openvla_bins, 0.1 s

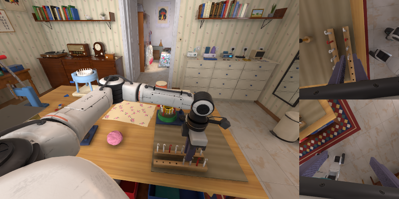R 434 169 85, 0 85 52, 70 38 -61, 128. L 162 233 503, 0 85 52, -10 52 -85, 22. Base. Head 46 32. Camera 572, 0 -85 -52

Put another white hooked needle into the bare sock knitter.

128 128 128 128 128 128 255 127 136 133 128 128 128 43 128 128 128 128 128
